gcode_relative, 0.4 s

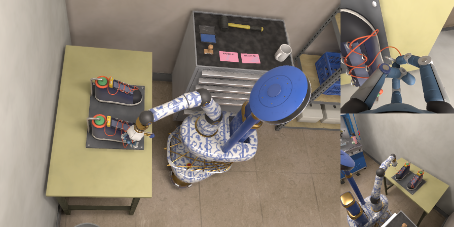R 568 244 170, 27 18 -94, 49 82 30, 14, tips 0 28 103, 8 1 135, -8 1 135. Base. Camera 627 930 1962, -14 -44 -89, -99 -2 17

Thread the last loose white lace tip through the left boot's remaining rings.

G91 G1 X41.7 Y-61.7 Z24.3 A-8.8 B-11.5 C32.4 S0.0
